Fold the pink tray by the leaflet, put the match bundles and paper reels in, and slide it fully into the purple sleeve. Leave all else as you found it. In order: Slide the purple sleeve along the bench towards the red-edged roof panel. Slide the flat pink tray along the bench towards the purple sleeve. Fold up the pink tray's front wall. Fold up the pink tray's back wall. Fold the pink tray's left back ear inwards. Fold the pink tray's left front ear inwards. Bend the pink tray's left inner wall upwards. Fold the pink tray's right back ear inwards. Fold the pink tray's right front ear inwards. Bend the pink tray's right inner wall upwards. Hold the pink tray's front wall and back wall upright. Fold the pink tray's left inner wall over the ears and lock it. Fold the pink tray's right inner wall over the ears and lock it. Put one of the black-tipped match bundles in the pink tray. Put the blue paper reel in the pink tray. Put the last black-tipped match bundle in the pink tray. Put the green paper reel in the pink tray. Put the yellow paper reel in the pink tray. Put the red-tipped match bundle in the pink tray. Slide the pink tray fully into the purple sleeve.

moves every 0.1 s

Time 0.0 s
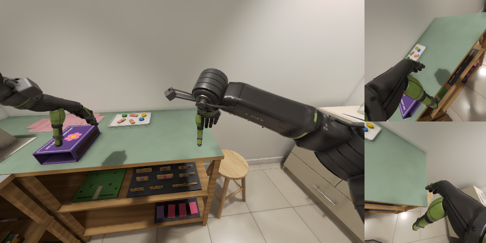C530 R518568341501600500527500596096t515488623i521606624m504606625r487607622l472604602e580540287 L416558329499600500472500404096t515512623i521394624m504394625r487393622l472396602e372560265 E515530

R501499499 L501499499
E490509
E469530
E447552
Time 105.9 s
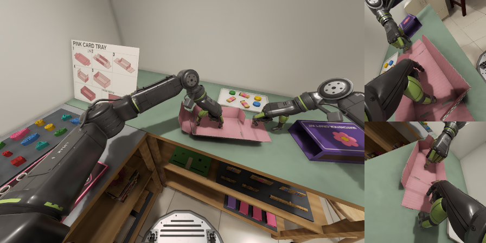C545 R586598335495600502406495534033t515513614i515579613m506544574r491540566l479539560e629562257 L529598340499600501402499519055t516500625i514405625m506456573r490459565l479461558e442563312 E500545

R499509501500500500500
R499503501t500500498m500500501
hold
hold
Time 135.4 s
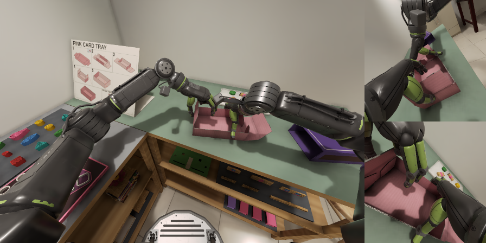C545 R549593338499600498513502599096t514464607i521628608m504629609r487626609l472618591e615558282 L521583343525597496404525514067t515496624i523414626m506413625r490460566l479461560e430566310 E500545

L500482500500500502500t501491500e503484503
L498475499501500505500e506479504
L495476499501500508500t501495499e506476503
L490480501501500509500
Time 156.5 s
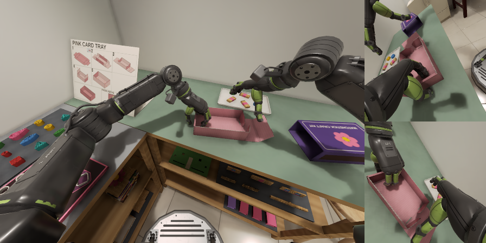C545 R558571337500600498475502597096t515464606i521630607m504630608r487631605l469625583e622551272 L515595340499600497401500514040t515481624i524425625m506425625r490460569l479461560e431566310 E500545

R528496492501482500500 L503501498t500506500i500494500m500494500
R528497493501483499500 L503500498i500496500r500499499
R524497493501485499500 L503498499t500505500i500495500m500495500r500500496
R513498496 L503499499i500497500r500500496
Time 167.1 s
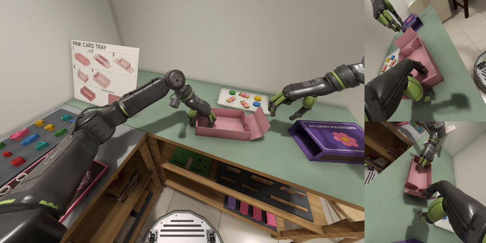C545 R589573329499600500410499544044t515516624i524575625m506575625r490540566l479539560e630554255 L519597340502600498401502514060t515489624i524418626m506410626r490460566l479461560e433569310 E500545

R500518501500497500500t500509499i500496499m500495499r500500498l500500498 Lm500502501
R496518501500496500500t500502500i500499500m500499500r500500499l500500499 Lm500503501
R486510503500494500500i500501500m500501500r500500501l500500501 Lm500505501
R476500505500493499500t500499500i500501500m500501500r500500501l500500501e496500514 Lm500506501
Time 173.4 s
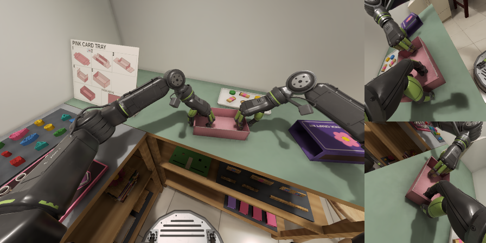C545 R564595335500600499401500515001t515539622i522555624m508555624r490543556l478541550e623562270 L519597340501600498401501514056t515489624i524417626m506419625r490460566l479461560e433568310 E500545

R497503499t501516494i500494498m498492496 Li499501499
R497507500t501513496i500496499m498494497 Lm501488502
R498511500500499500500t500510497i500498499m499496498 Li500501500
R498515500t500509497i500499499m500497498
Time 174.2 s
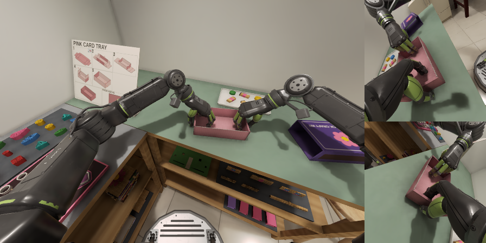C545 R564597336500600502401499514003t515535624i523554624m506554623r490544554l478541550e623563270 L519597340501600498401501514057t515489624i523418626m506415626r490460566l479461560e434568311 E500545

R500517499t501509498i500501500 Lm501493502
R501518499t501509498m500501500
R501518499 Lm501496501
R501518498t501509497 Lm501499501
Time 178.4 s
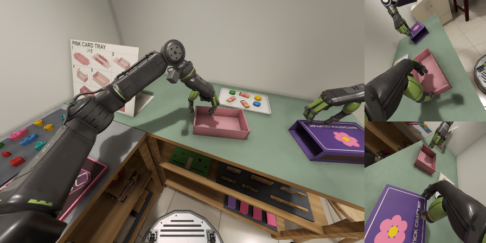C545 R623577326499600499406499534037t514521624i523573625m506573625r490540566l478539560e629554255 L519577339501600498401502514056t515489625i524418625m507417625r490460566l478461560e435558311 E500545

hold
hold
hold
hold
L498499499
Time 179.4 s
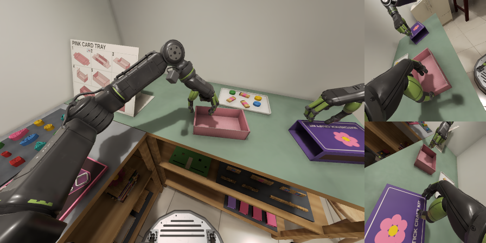C545 R624577326499600499406500534037t514521624i523573625m506573625r490540566l478539560e629554255 L518577339501600498401502514056t515489625i524418625m507417625r490460566l478461560e435558311 E500545

B500498506
B499493518
B499487533
B499481546
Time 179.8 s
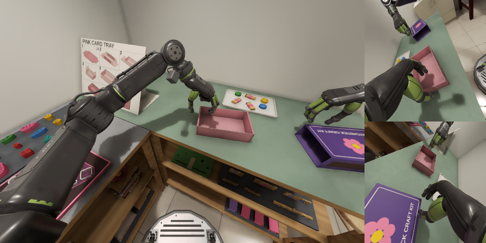C545 R624577326499600499406500534037t514521624i523573625m506573625r490540566l478539560e629554253 L519577340501600498401502514056t515489625i524418625m507417625r490460566l478461560e436558313 E500545

B499477556
B499474564
B499472570
B499471572
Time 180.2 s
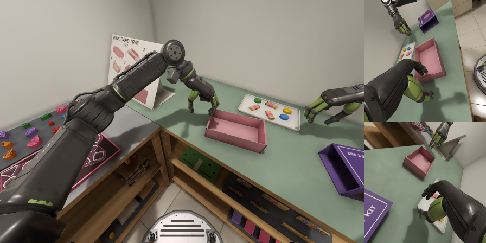C545 R624577327499600499406500534037t514521624i523573625m506573625r490540566l478539560e629554252 L518577340501600498401501514056t515489625i524418625m507417625r490460566l478461560e436558313 E500545

B499471571
B499473566
B499477558
B499481549
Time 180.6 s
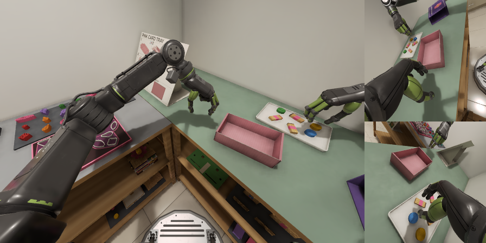C545 R623577327499600499406500534037t514521624i523573625m506573625r490540566l478539560e628554253 L518577340501600498401501514056t515489625i524418625m507417625r490460566l478461560e435558312 E500545

B499486537
B499491522
B500497508
hold
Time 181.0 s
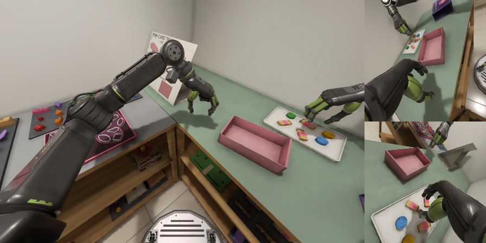C545 R623577326499600499406500534037t514521624i523573625m506573625r490540566l478539560e629554255 L518577339501600498401502514056t515489625i524418625m507417625r490460566l478461560e434558311 E500545

hold
hold
hold
R498512500
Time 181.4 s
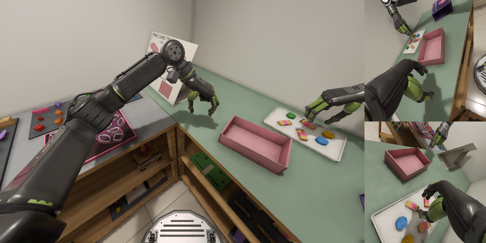C545 R624578327499600499406499534037t514521624i523573625m506573625r490540566l478539560e629554255 L518577339501600498401502514056t515489625i524418625m507417625r490460566l478461560e435558311 E500545

R495524501501500499500
R495529501
R496529500
R497525500
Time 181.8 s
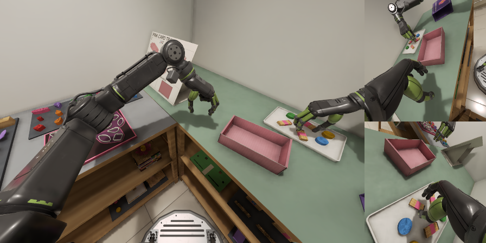C545 R622591327500600499406500534037t514521624i523573625m506573625r490540566l478539560e630557252 L518577339501600498401502514056t515489625i524418625m507417625r490460566l478461560e435558311 E500545

R498518500
R499509499
hold
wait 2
R499499500
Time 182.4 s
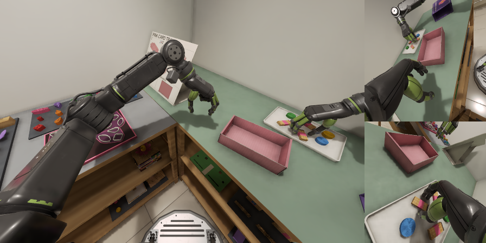C545 R622595327500600500406500534037t514521624i523573625m506573625r490540566l478539560e630558251 L518577339501600498401502514056t515489625i524418625m507417625r490460566l478461560e435558311 E500545

R499501500
R499502499
R499502499
R499501499
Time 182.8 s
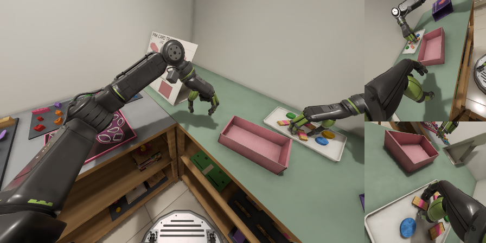C545 R622596327500600500406500534037t514521624i523573625m506573625r490540566l478539560e630558251 L518577340501600498401502514056t515489625i524418625m507417625r490460566l478461560e435558311 E500545

R499501499
R499502499
R499498499
Rt501500500
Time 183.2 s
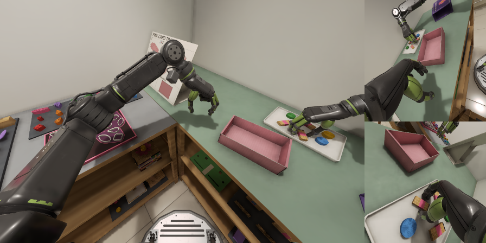C545 R622597327500600500406500534037t514521624i523573625m506573625r490540566l478539560e631558251 L518577340501600498401502514056t515489625i524418625m507417625r490460566l478461560e435558311 E500545

hold
R499499499
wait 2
Rt500503500i501497500m500497500
Rt500511500i500488500m500488500
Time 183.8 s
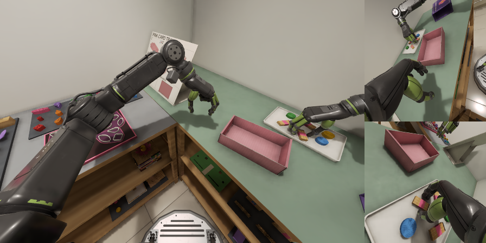C545 R622597327500600500406500534036t515521624i524573625m506573625r490540566l478539560e630558251 L518577339501600498401502514056t515489625i524418625m507417625r490460566l478461560e435558311 E500545

Rt500511500
Rt500502500i500499500m500499500
Rt500506499i500498499m500499499r500500498l501500498
Rt501511497i499496498m500496498r500500497
Rt501511497i499494498m500494498r500500497l501500497
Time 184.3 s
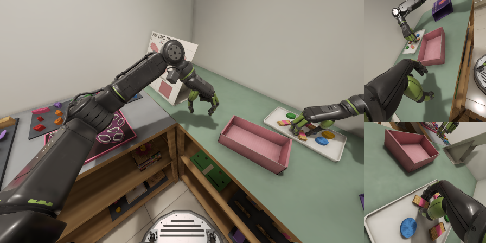C545 R622597327500600500406500534021t515529624i524565625m506565625r490540564l479539558e630558251 L518577340501600498401502514056t515489625i524418625m507417625r490460566l478461560e435558311 E500545

Rt501510497i499494499r500500497
Rr500500497l501500497
Rr500500497
Rm500495498r500500497l500500498
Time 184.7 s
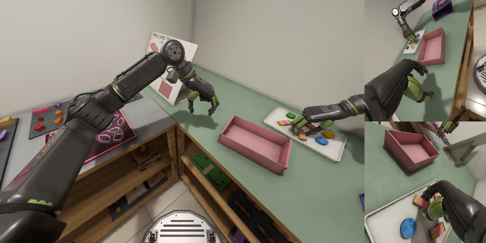C545 R622597327500600500406500534020t515530624i523565625m506565625r490540561l480539555e631558251 L518577339501600498401502514056t515489625i524418625m507417625r490460566l478461560e435558311 E500545

R499498499r500500497l500500498
R496488498501499500500
R491474497501497500500r500501498l500501498
R482465493500492500500
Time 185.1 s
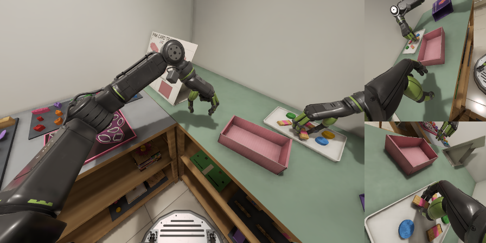C545 R620592327500600500405499532020t515530624i523565625m506565625r491540558l479540553e630557251 L518577339501600498401501514056t515489625i524418625m507417625r490460566l478461560e435558311 E500545

R471463489500488500500
R461473485500486500500r499501499l500501499
R454486483500485500500
R451495482499485500500
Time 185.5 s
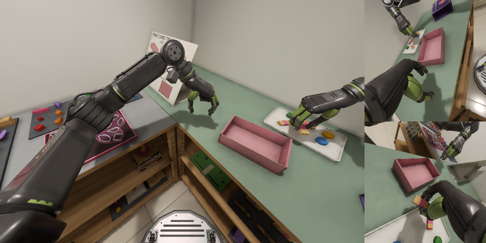C545 R605580321500600501401500512020t515530624i523564625m506565625r490541557l478541552e630556252 L518577339501600498401502514056t515489625i524418625m507417625r490460566l478461560e435558311 E500545

R451499482499486500500r500502499l500501499
R452504482500486500500
R455509483500487501500
R469521489500491501500
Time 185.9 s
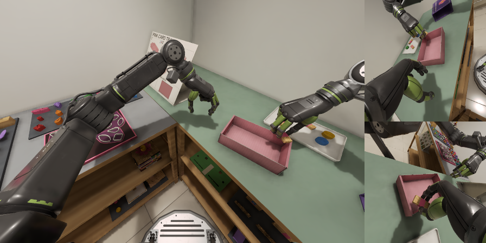C545 R584582314501600500400501491020t515530624i523564625m506565625r490543556l478542551e630557253 L518577340501600498401502514056t515489625i524418625m507417625r490460566l478461560e435558311 E500545

R486534495
R497534498
R500525499e502499494
R499512499
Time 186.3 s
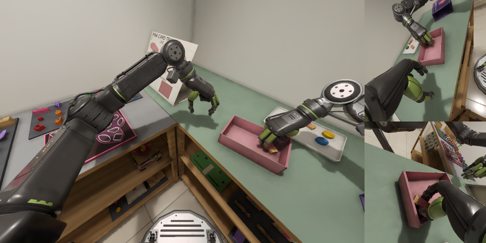C545 R581596313500600500401500488020t515530624i523564625m506565625r490543556l478542551e630559251 L518577339501600498401501514056t515489625i524418625m507417625r490460566l478461560e435557311 E500545

R499502499
hold
hold
hold
Rt500508498i500495499m500496499
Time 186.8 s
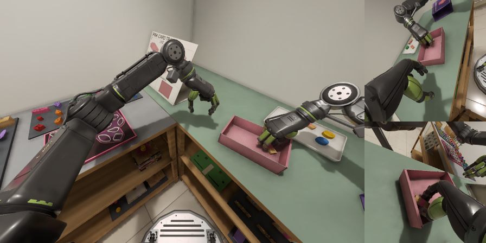C545 R581597312500600500401500488020t515530624i523564625m506565625r490543556l478542551e631558250 L518577340501600498401502514056t515489625i524418625m507417625r490460566l478461560e435557311 E500545

Rt500503499i500498499m500498499
Rt500499500i500501500m500501500
Rt500497500i500503500m500503500
Rt500497500i500504500m500504500
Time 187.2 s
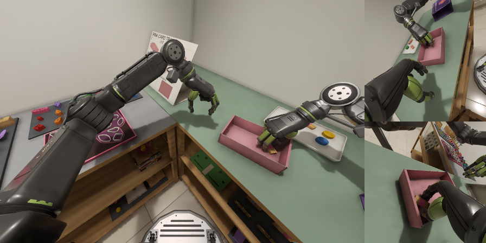C545 R581597313500600500401500488024t515527624i524566625m506567625r490543556l478542551e631558250 L518577340501600498401502514056t515489625i524418625m507417625r490460566l478461560e435557311 E500545

hold
Ri500502500r500499504l500498503
R499488499
R500474499t500498500i500502500m500501500r500498507l501498506
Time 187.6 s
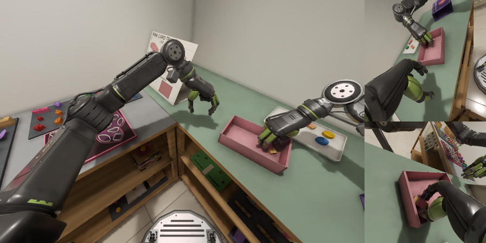C545 R581593312500600500401500488028t515526624i524569625m506569625r490542559l478540553e631558250 L518577339501600498401502514056t515489625i524418625m507417625r490460566l478461560e435557311 E500545

R507466500500503500500
R517464502500508500500t500496500i500503500m500503500r500500503
R529473503500512500500r500500502l500500502
R540487504500515500500t500496500i500503500m500504500r500500502l500500502
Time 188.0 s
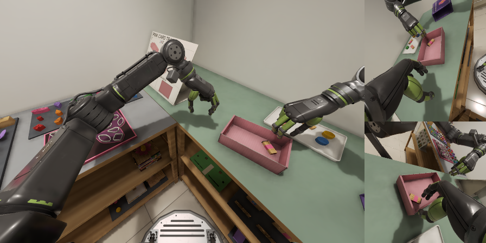C545 R591581314499600500400499501035t515522624i524572625m507572625r490541564l479539558e631556249 L518577339501600498401502514056t515489625i524418625m507417625r490460566l478461560e435557311 E500545

R546497504500517499500
R547501504500517499500t500496500i500504500m500504500
R547501505500517500500r500499501l500500501
R547501506500516500500t500496500i500504500m500503500
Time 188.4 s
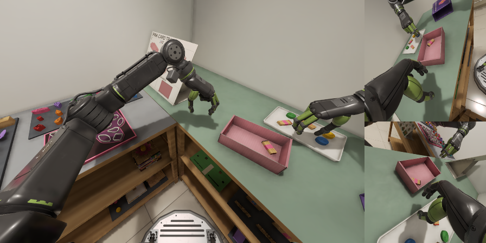C545 R612582317499600500404499527043t515518624i524576625m507576625r490540566l478539559e632554242 L518577340501600498401502514056t515489625i524418625m507417625r490460566l478461560e435557311 E500545

R547502505500516499500m500502500
R547502505500517499500t500497500i500503500m500503500
R543501504500516499500
R536500504500513499500
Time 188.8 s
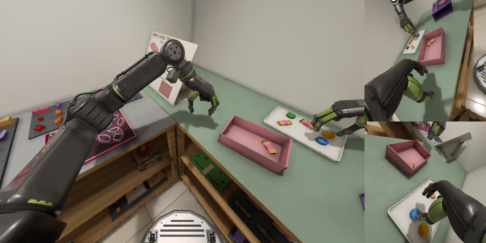C545 R632583319499600500413500550049t514515624i524579625m507579625r490540566l478539560e632554242 L518577340501600498401502514056t515489625i524418625m507417625r490460566l478461560e435557311 E500545

R522500502501508499500
R507499500
hold
hold
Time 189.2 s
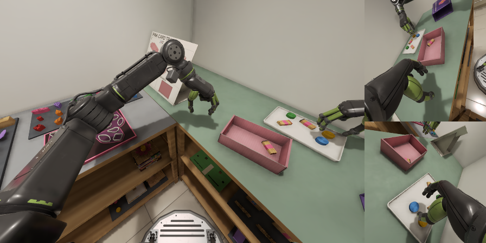C545 R636583319500600500416500554049t514515624i524579625m507579625r490540566l478539560e632554242 L518577340501600498401502514056t515489625i524418625m507417625r490460566l478461560e435557311 E500545

R499514500
R500529501
R500530501
R500523500500500500500
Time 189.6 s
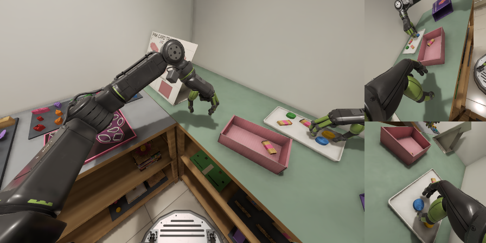C545 R636594320500600500416500554049t514515624i524579625m507579625r490540566l478539560e632555241 L518577340501600498401501514056t515489625i524418625m507417625r490460566l478461560e435557311 E500545

R499512499
R499503499
hold
Rt501506500i500494500m500494500
Rt501512500i500488500m500488500
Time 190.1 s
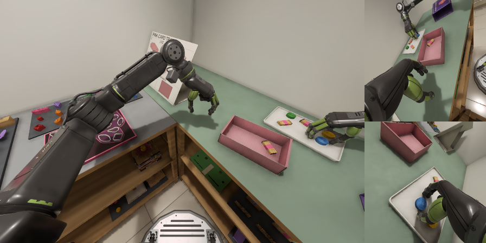C545 R636597320500600500416500554047t515516624i524578625m507578625r490540566l478539560e632555241 L518577340501600498401502514056t515489625i524418625m507417625r490460566l478461560e435557311 E500545

Ri500488500
Rt500504500i499498500m500499500
Rt500506499i499498499m500500499r500500498l501500498
Rt501510498i499496499m499499499r500500497
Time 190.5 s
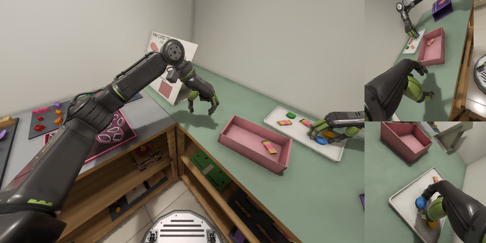C545 R636596320500600500416500554032t515524624i523571626m507571625r490540566l479539559e632555241 L518577340501600498401502514056t515489625i524418625m507417625r490460566l478461560e435557311 E500545

Rt501509498i500495499r500500497l501500497
Rt501509498i499493498m500496499r500500497
Ri499492498r500500497l501500498
Ri499491498m500497499r500500497l500500498
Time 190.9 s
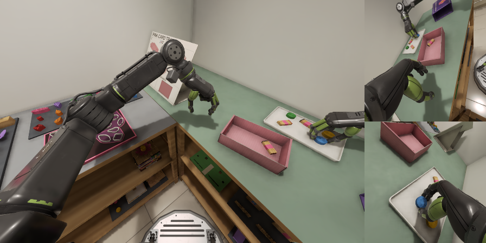C545 R636597320500600500416500554028t515526624i524571625m506567624r490540562l479539556e632555241 L518577340501600498401502514056t515489625i524418625m507417625r490460566l478461560e435557311 E500545

Rt501507499i499493499m500499500r500500497l500500498
R498496499t501505499l500500498
R494484498i499494499r500501497l500501498
R488470496l500501498
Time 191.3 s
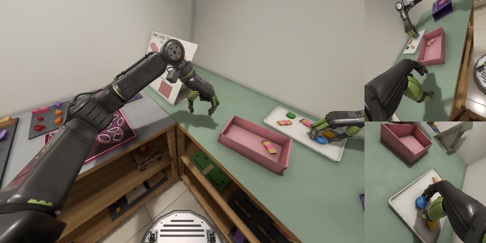C545 R635594320500600500416500554028t515525624i524571625m506567624r490540559l479540553e632555240 L518577340501600498401501514056t515489625i524418625m507417625r490460566l478461560e435557311 E500545

R476463493500501500500m500500501
R465465490500502500500
R456476488500502500500t502506499r499502499l500501499
R450489486500502500500
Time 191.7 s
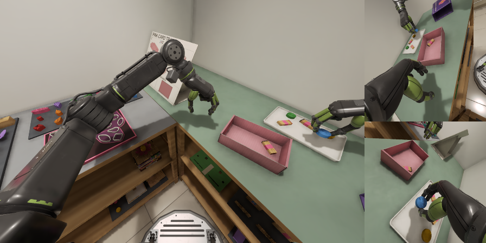C545 R622581316501600500417500556029t515525624i524571625m506567625r490541557l479541552e633551234 L518577340501600498401502514056t515489625i524418625m507417625r490460566l478461560e435558311 E500545

R448496486500502501500t502507499m500499499
R447499486500502501500t501508499i500493499r500501499
R447500486500502501500t501510498m500498499
R447499485500502501500e501501492
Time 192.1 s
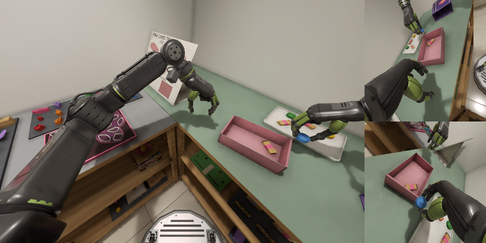C545 R599580310500600500419500558028t515526624i524571626m506567624r490543556l478541551e633548227 L518577340501600498401502514056t515489625i524418625m507417625r490460566l478461560e435557311 E500545

R447499486501502501500t501510498i499491498m500497499e500503497
R447499486501502501500t501509498e500501502
R449503486500502500500t502510498
R453508487500502500500t502509498m500499500
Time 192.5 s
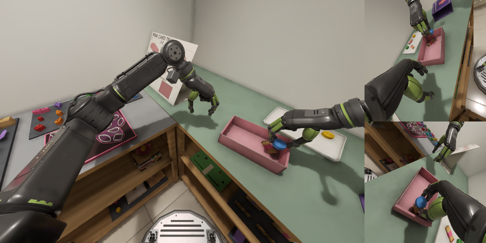C545 R579581305500600500420500560027t515526624i525571625m506566624r490543556l478541551e633550228 L518577340501600498401501514056t515489625i524418625m507417625r490460566l478461560e435558311 E500545

R469523492t502507499i499493499
R486535496
R497534498t501508499i498492499
R499524499t501510498
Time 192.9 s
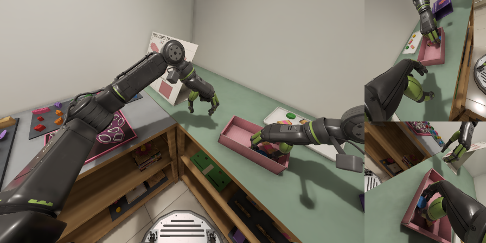C545 R568592302501600500421501562028t515526624i525571626m506566624r490543556l478541551e633550229 L519577340501600498401502514056t515489625i524418625m507417625r490460566l478461560e435558311 E500545

R499511500t501509498
Rt501507498i499494498m500501500
R500499499t501506499i500494499r500500501
Rt501505499l500500501
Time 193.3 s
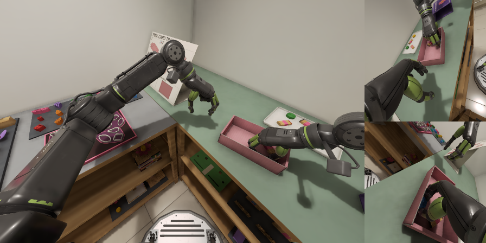C545 R568597302500600500421500562028t515526624i524571626m506567624r490543556l478541551e633550228 L518577340501600498401502514056t515489625i524418625m507417625r490460566l478461560e435558311 E500545

Ri499495499
Rt500502500i499498500
Rt500499500i499501500m500501500r500500499l500500499
Rt500497500i500503500m500503500
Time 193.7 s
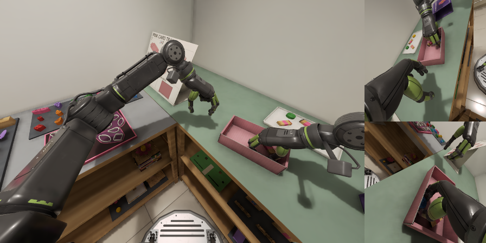C545 R568597302500600500421500562029t515525624i524572626m506567624r490543557l478542552e633550228 L518577340501600498401502514056t515489625i524418625m507417625r490460566l478461560e435558311 E500545

Rt500495500i500505500m500505500
Rt500494500i500505500m500506501r500499504l501499503
Ri500502500m500505501
Ri500499500r500497505l501498506
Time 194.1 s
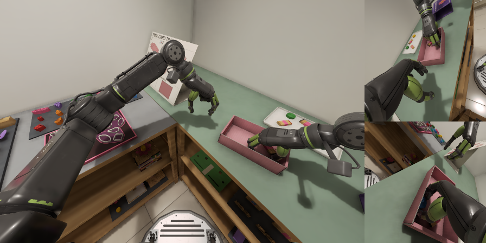C545 R568597302500600500421500562041t515519624i524577626m506574625r490542559l478541554e633550228 L518577340501600498401502514056t515489625i524418625m507417625r490460566l478461560e435558311 E500545

R499496499i500498499r500499505l500499503
R499485500m500501500r500499505l500500503
R501472501t500499500i500501500m500502500r500501503l500500502
R509464505500503500500r500500502
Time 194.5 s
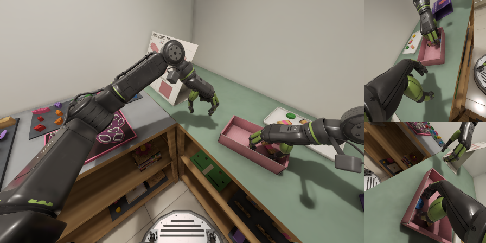C545 R569591302500600500421500562042t515518624i524575625m506576625r490540565l478540558e633550229 L518577340501600498401502514056t515489625i524418625m507417625r490460566l478461560e435558311 E500545

R519464511500506500500t500497500i500503500m500503500
R531476517500507501500l501500501
R539490522500508500500t500497500i500503500m500503500
R543498524500509500500
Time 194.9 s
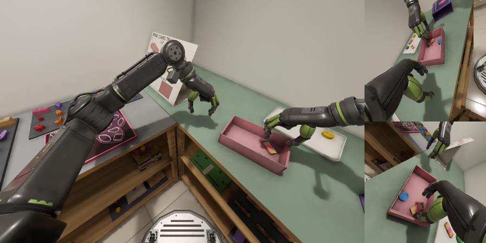C545 R581581310500600500428500569048t515515624i524578625m506579626r490540566l479539559e633549229 L518577340501600498401502514056t515489625i524418625m507417625r490460566l478461560e435558311 E500545

R543500524500510500500t500497500i500503500m500503500
R543501524500510499500
R543501524500509499500t500496500i500503500m500503500
R543501524500509499500
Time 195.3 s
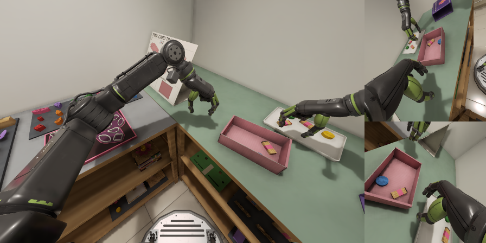C545 R601582321499600500439500579054t514512624i524581626m506582625r490540566l479539559e633550232 L518577340501600498401502514056t515489625i524418625m507417625r490460566l478461560e435558311 E500545

R543501524500509499500t501496500i500504500m500503500
R543500524501509499500
R543500523501509500500t500497500i500503500m500503500
R543501523500510500500t500498500i500502500
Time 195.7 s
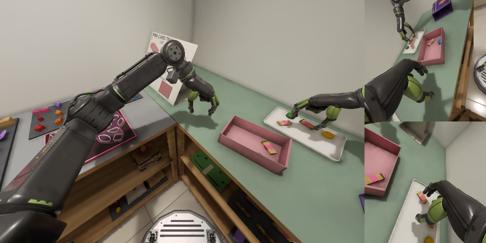C545 R618583330499600500449500586061t515509625i524585626m506584625r490540566l479539559e633553239 L518577340501600498401502514056t515489625i524418625m507417625r490460566l478461560e435558311 E500545

R542501523500509499500t500497500i500503500m500503500
R538500522501508499500i500502500
R531499518501507499500
R518499509500504499500
